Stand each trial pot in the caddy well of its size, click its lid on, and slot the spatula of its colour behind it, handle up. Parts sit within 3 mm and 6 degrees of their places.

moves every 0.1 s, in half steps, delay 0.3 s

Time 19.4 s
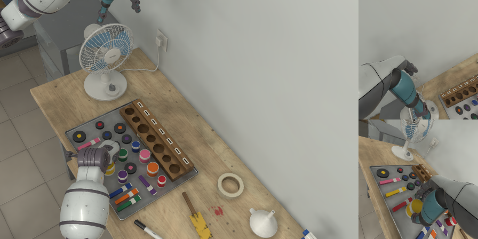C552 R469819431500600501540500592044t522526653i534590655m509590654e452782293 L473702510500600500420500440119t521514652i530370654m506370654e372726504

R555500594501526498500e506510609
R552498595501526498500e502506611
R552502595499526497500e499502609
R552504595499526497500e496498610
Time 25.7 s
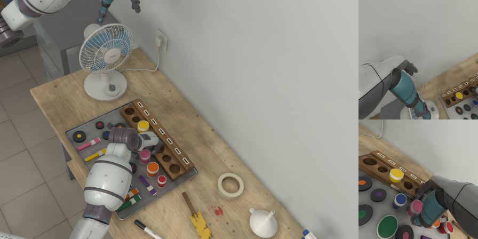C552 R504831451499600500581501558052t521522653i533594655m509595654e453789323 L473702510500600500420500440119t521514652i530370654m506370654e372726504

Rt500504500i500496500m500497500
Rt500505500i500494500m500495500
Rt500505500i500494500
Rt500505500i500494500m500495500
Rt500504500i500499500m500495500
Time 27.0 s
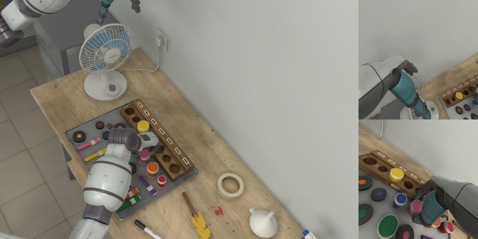C552 R504831451500600500581500558039t521528653i534587655m509587654e453789323 L473702510500600499420500440119t521514652i530370654m506370654e372726504

R504428498
R525426490
R561446476e525462490
R594474461e524464484
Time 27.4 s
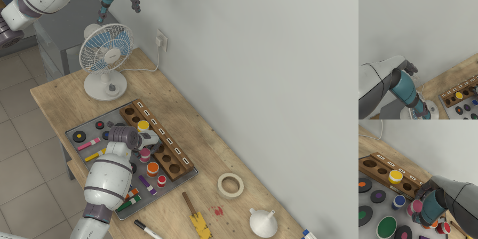C552 R504826451500600500581500558038t521529653i534587654m509587654e454788324 L473702510500600499420500440119t521514652i530370654m506370654e372726504

R609492456e519468484
R603504457
R594512461
R573518469
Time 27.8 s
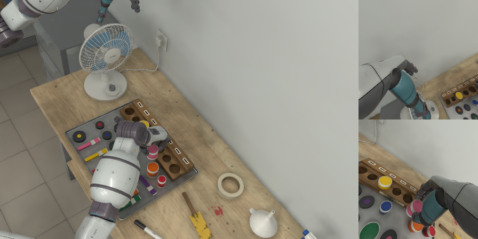C552 R514815447500600500581500558038t521529653i534587655m509587654e459781322 L473702510500600499420500440119t521514652i530370654m506370654e372726504

R545524480
R521522492
R507516497t503514498m499494498
hold
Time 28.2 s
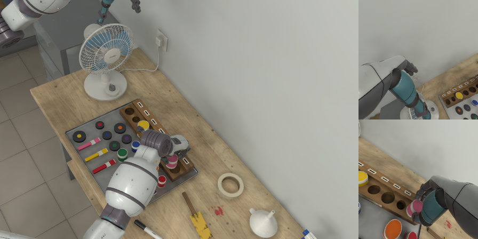C552 R533817439499600500581501558038t521529653i534587655m509587655e461778321 L473702510500600500420500440119t521514652i530370654m506370654e372726504

hold
hold
hold
hold
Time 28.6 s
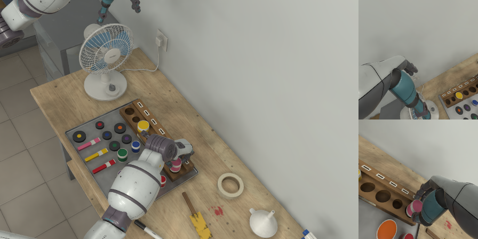C552 R536821438499600500581501558038t522529653i534587655m509587654e460778321 L473702510500600499420500440119t521514652i530370654m506370654e372726504

R502506501503500499500
R502510501
R500516500
R500516500
R500522500
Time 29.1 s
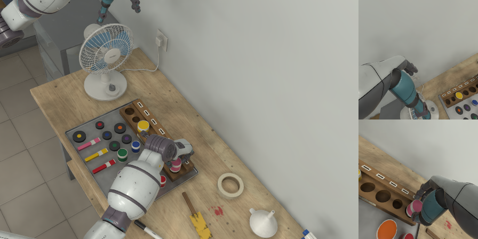C552 R536821438500600500581500558038t522529653i534587655m509587654e460779321 L473702510500600499420500440119t521514652i530370654m506370654e372726504

R500528500
R500528500
R500522500
R500512500
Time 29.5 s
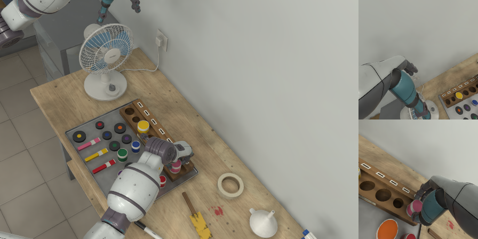C552 R536824438500600501581500558038t522529653i534587655m509587654e459780321 L473702510500600499420500440119t521514652i530370654m506370654e372726504

hold
hold
hold
hold
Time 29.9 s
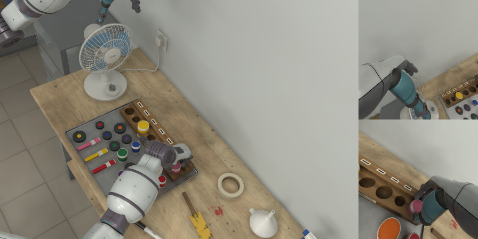C552 R536829438500600501581500558038t522529653i534587655m509587654e458782321 L473702510500600499420500440119t521514652i530370654m506370654e372726504

Rt501507499i499495499m500497499
Rt501500500i500499500m500499500
Rt500499500i500501500m500501500
Ri500501500
Rt500499500i500501500m500501500
Ri500501500m500501500
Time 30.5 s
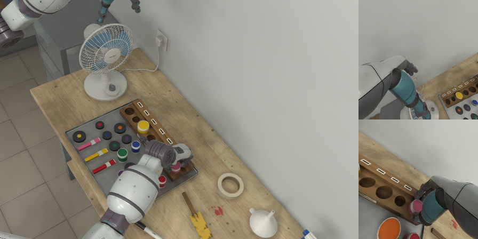C552 R536829438500600501581500558039t522527654i534588655m509587654e458782321 L473702510500600499420500440119t521514652i530370654m506370654e372726504

Rt500496500i500504500m500504500
Rt500497500m500504500
hold
Ri500501500m500499500
R500490500m500499500
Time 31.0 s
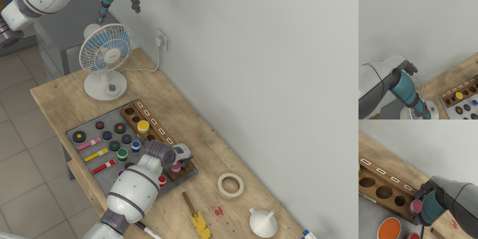C552 R536829438500600501581500558042t522526654i534590655m509589655e458782321 L473702510500600499420500440119t521514652i530370654m506370654e372726504

R500474500t500501500i500499500
R496464495500504500500
R489472487500510500500
R480484476500518500500
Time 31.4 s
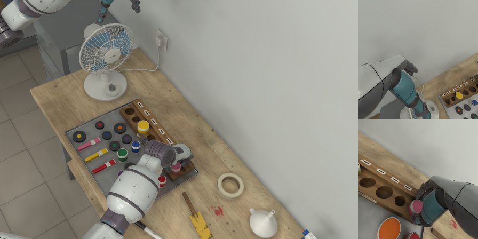C552 R536829438500600501581500558048t522524654i534593655m509591654e458782321 L473702510500600499420500440119t521514652i530370654m506370654e372726504

R475492468499526502500e494504471
R470494465499530502500
R468498464497530501500
R468504464497530501500
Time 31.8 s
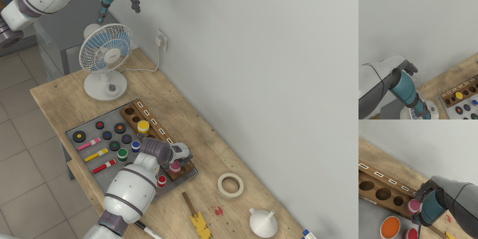C552 R534823435500600501585499553046t522525654i534592655m509591654e459781318 L473702510500600499420500440119t521514652i530370654m506370654e372726504

R470502465497530501500
R472504469497524501500
R476504474497514501500
R484506481499508502500
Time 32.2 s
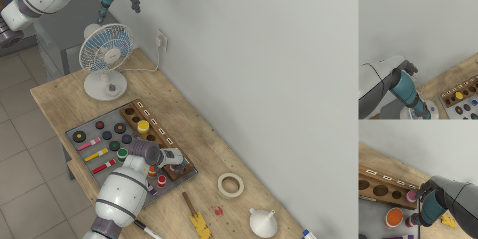C552 R527822427500600501595500531046t522525654i534592655m509591654e457783313 L473702510500600499420500440119t521514652i530370654m506370654e372726504

R492504490
R498504496
hold
R500502500
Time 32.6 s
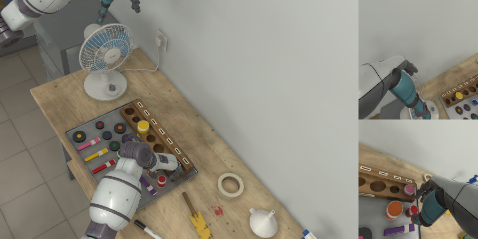C552 R523823422500600501598500522046t522525654i534592655m509591654e455785309 L473702510500600499420500440119t521514652i530370654m506370654e372726504

hold
hold
R500520500t499502500i500497500m500498500
R499540502i499498500m500499500
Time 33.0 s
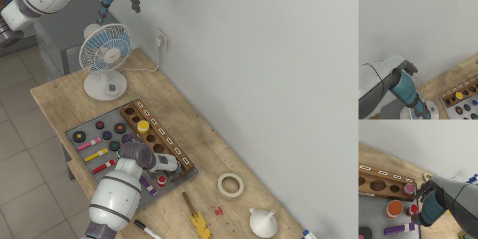C552 R523823422499600500598501522046t522525654i534592655m509591654e454785309 L473702510500600499420500440119t521514652i530370654m506370654e372726504

R499544502t500506499i499496499m500498499
R500526500t500502500m500499500
R502510501t500502500
R500504500t500506499i500496500m500497500
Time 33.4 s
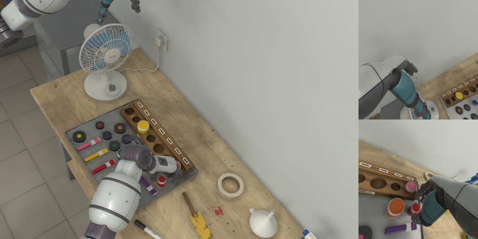C552 R523827422499600500598501522043t521526654i534590655m509590654e453787309 L473702510500600500420500440119t521514652i530370654m506370654e372726504

Rt499500500i500500501m500499500
Rt500499500m501499500
hold
Rt500503500i500496499m500497500
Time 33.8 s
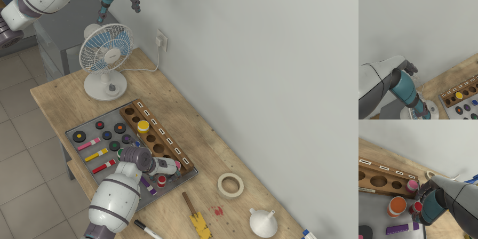C552 R523831423499600500598501522035t522531653i533586654m509588654e453788309 L473702510500600499420500440119t521514652i530370654m506370654e372726504

Ri500493499m500495500
Rt500504500
Rt500504500m500495500
Rt500499500i500502500m500495500
Rm500495500
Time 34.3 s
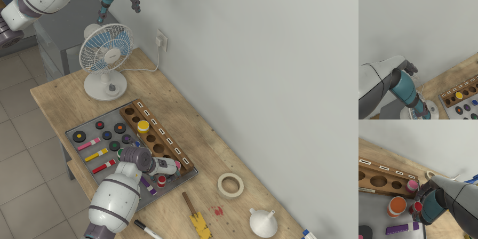C552 R523831423499600500598501522030t521532653i533582654m509584654e453788309 L473702510500600499420500440119t521514652i530370654m506370654e372726504

Rt500504499i500498500m500499499
Rt501511498i500495500m500499499
R500492500t501509499i500496500m500500499
R500476500m500498499e509486496
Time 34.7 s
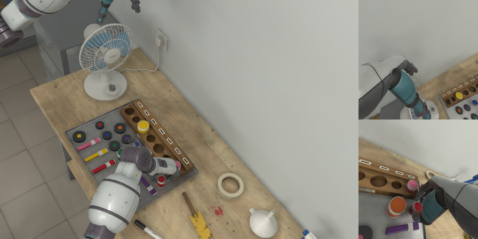C552 R523831423499600500598501522030t521531653i533583654m509580655e453788309 L473702510500600499420500440119t521514652i530370654m506370654e372726504

R499452502500498500500t500506499i499497499m499496499
R498430503500494500500t500508498i499496498m499495498
R490420520500490500500
R481422547500488500500t501510497i500495498m500495498
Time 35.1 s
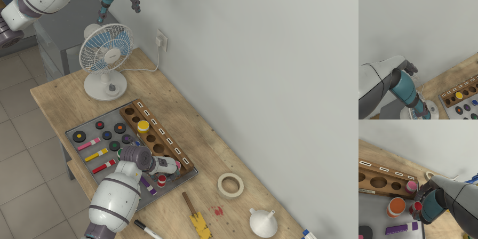C552 R523828423499600500598501522027t522534653i534581655m509582654e453787309 L473702510500600499420500440119t521514652i530370654m506370654e372726504

R467442578499488502500i500495499
R461470595499488502500e513494576
R457492605500486500500
R457498605500486500500
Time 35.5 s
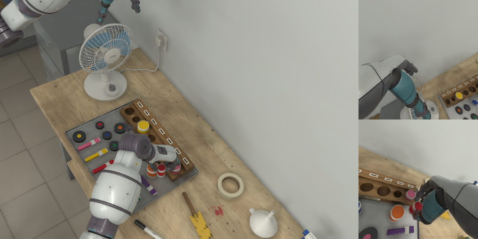C552 R520812428500600501596500529026t521535653i533581654m509581654e457783311 L473702509500600500420500440119t521514652i530370654m506370654e372726504

R457498605500486500500
R455498604500488500500
R455500604501488498500e494496583
R455500604501486498500t501511497i499495499m500494498
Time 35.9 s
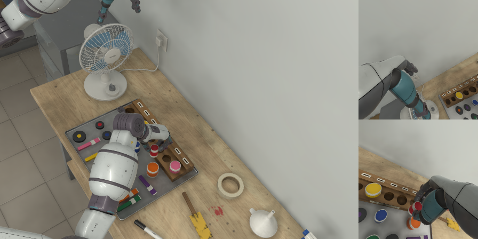C552 R512810449499600500593501537026t521535653i534581654m509581654e458783327 L473702510500600499420500440119t521514652i530370654m506370654e372726504

R457498605501486498500t501512497
R457500605502486501500i499494498
R457500605502486501500
R455500604501486498500e481486585
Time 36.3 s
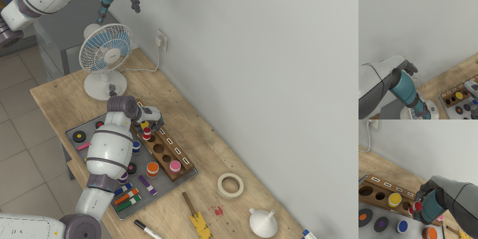C552 R503810470499600500589501546025t521535653i534581654m509581654e457782345 L473702510500600500420500440119t521514652i530370654m506370654e372726504

R460512593501488498500e480488572
R469534570501490498500e478500552
R481550542503492499500e481512528
R491548518503494499500
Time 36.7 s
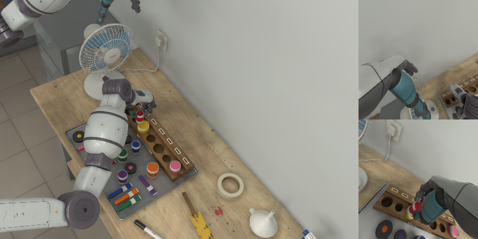C552 R494810492499600499584501554025t521535653i534580654m509581654e453780363 L473702510500600500420500440119t521514652i530370654m506370654e372726504

R501530503
R502516497
R502508497
hold
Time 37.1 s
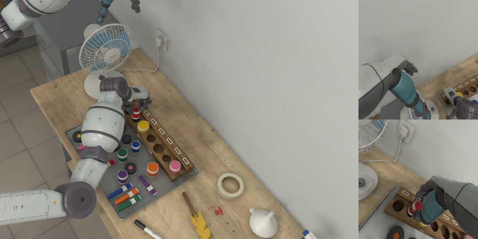C552 R491819500499600500581501558025t521535653i534580654m509581654e450781371 L473702510500600499420500440119t521514652i530370654m506370654e372726504

R500500500
hold
hold
R498506499
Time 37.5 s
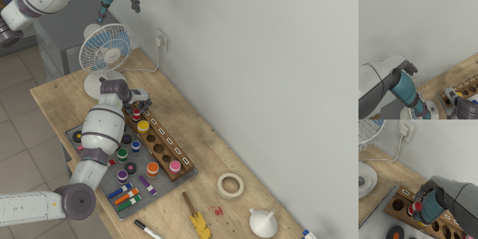C552 R491820499500600500581500558025t521535653i534580654m509581654e449782370 L473702510500600500420500440119t521514652i530370654m506370654e372726504

R497512501501500498500
R497516501
R500516500
R500522500
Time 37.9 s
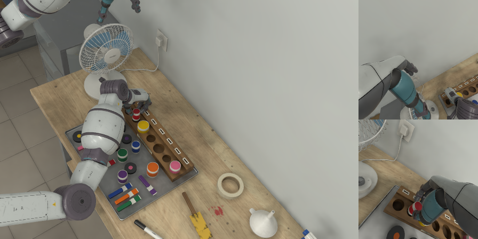C552 R491821499500600500581500558025t521535653i534580654m509581654e449782370 L473702510500600499420500440119t521514652i530370654m506370654e372726504

R500528500
R498528499
R500522500
hold
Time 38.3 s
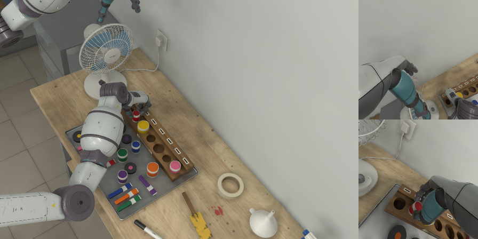C552 R491825499500600501581499558025t521535653i534580654m509581654e448784370 L473702510500600500420500440119t521514652i530370654m506370654e372726504

R500506500
hold
hold
hold
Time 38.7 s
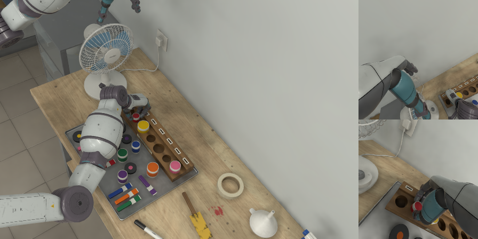C552 R491829499500600501581499558025t521535653i534580654m509581654e447786370 L473702510500600499420500440119t521514652i530370654m506370654e372726504

R500500500t501506499i499497500m500497499
Rt500499500i500499500m500499500
Ri500501500m500501500
R500500500
Rt500499500i500501500m500501500
Ri500501500m500501500
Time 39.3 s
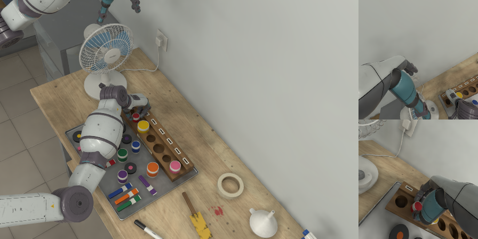C552 R491828499500600501581499558027t521534653i534581654m509582654e447786369 L473702510500600499420500440119t521514652i530370654m506370654e372726504

Rt500495500i500506500m500506500
Rt500495500i500508500m500507500
Ri500506500
Ri500502500m500502500
R500490500
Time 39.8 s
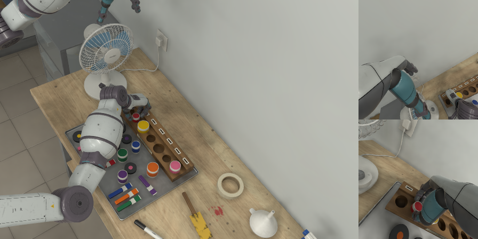C552 R491829499500600501581499558034t521531653i534585654m509586654e447786369 L473702510500600499420500440119t521514652i530370654m506370654e372726504

R500474500m500499500
R502462489
R503462472498502499500
R504470447499504502500e521498454
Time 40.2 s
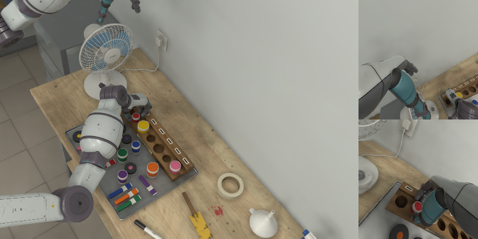C552 R491827499500600501581499558041t521528653i534589654m509590654e447786370 L473702510500600499420500440119t521514652i530370654m506370654e372726504

R505478423499506502500e523506432
R509488405499508502500e520512416
R509498400499508502500e516516412
R510502403499508502500
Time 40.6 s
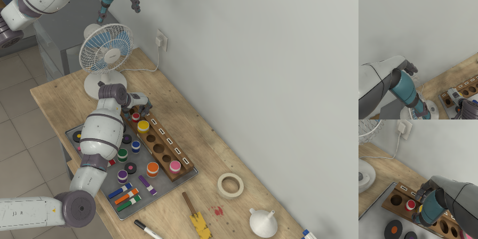C552 R491820492500600501582499557041t521528653i534589654m509589654e450784365 L473702510500600499420500440119t521514652i530370654m506370654e371726504

R507508408499508502500
R505512423499506502500
R504516444499504502500
R502518466
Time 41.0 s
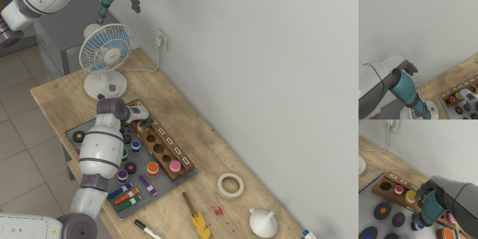C552 R493820473500600501585499552041t521528653i534589654m509589654e453787347 L473702510500600499420500440119t521514652i530370654m506370654e372726504

R502512485
R502506497
hold
hold
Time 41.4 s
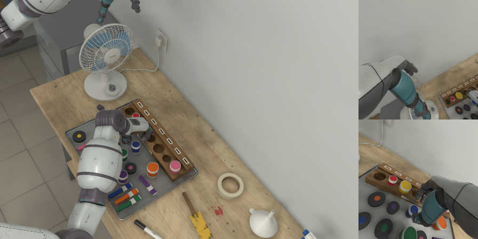C552 R493822463500600501587500550041t521528653i534589654m509589654e453790336 L473702510500600499420500440119t521514652i530370654m506370654e372726504

hold
R498522499
R498540499
R498544499
R502526501
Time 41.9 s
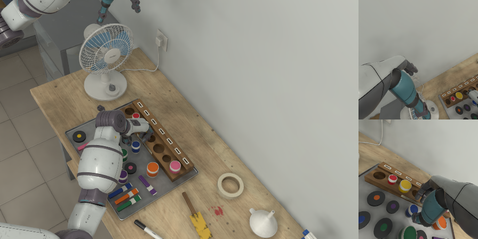C552 R494823462500600500587500550041t521528653i534589654m509589654e453790335 L473702510500600499420500440119t521514652i530370654m506370654e372726504

hold
hold
hold
hold
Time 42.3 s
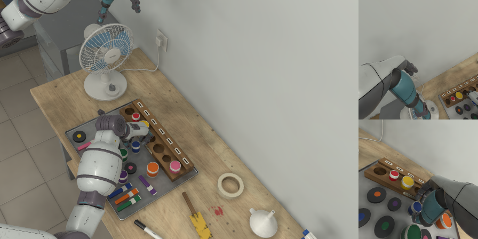C552 R494830462500600500587500550041t521528653i534589654m509589654e451792335 L473702510500600500420500440119t521514652i530370654m506370654e372726504

R500502500
hold
hold
hold
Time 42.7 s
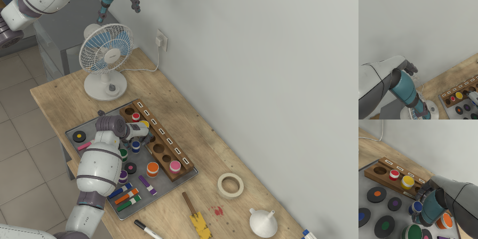C552 R494830462500600500587500550041t521528653i534589654m509589654e451793335 L473702510500600499420500440119t521514652i530370654m506370654e372726504

hold
Rt500502500i500498500m500497500
Rt500504500i500497500m500495500
Ri500497500
Ri500497500m500495500
Rt500503500i500497500m500495500
Ri500497500m500499500
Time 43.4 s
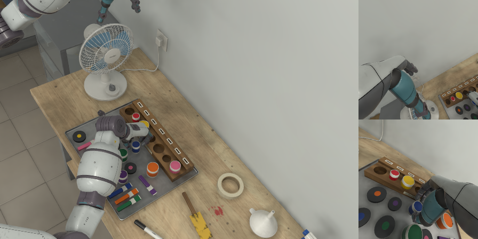C552 R494831462500600500587500550037t521529653i534587654m509586654e451793335 L473702510500600499420500440119t521514652i530370654m506370654e372726504

Rt500498501i500497501m500501500
Ri500497501
Rt500503500i500501500m500497499
R500502500t501509498i499499499m500495499
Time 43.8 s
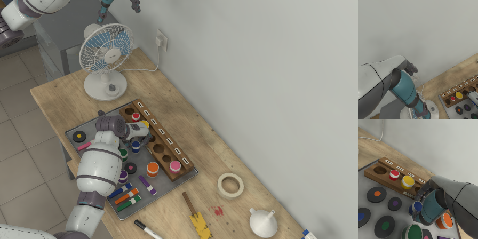C552 R494831462500600500587500550031t521531653i534584654m509583655e451793335 L473702510500600499420500440119t521514652i530370654m506370654e372726504

hold
Rt501508498i499496499m500495499
R500492500t500508498e507492500
R502480501t500509498i500495499m500494498e509486501
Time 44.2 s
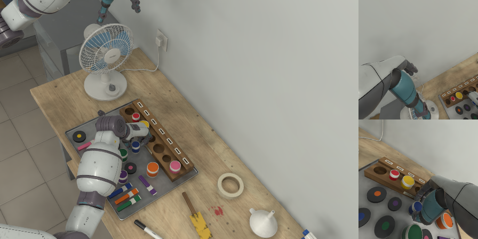C552 R494831462500600500587500550031t521532653i534583655m509583654e451793335 L473702510500600499420500440119t521514652i530370654m506370654e372726504

R512462496
R527446491499498502500m499493498
R548446482499494502500t500510498
R571456475500492500500
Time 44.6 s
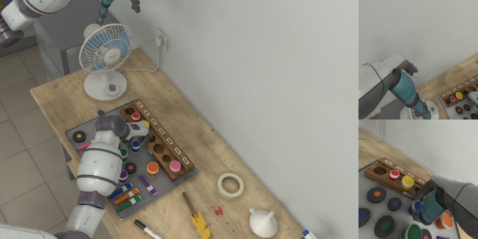C552 R494829462500600500587500550029t522533653i533583654m509582655e452792335 L473702510500600499420500440119t521514652i530370654m506370654e372726504

R590474468500492500500t500512498i499495499
R596488465502492501500
R592498467502492501500t500513497m500492497e519474481
R584502469501494498500e518476483
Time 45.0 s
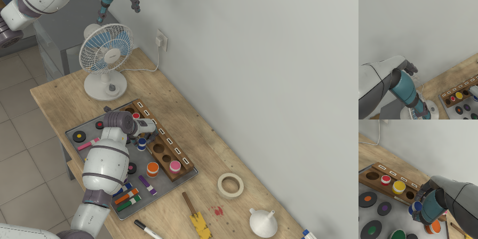C552 R500820460499600500585501552029t521533653i534582654m509582655e455786333 L473702510500600499420500440119t521514652i530370654m506370654e371726504

R568506476501496498500
R546512481i499494498
R527510491
R509504496
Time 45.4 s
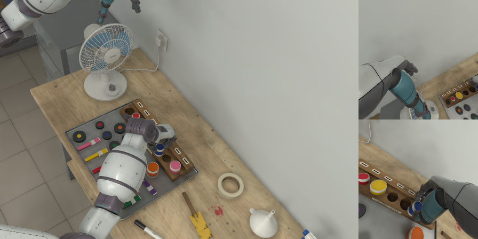C552 R521818453499600500582501557028t521533653i533582654m509582655e459780330 L473702510500600500420500440119t521514652i530370654m506370654e372726504

R503502499
hold
hold
R498500499500498500500
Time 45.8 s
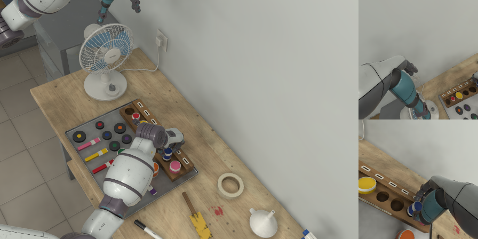C552 R527820450499600500581501558028t521533653i533582654m509581654e460780329 L473702510500600500420500440119t521514652i530370654m506370654e372726504

hold
R500500500
hold
R499506502499500497500i500495499
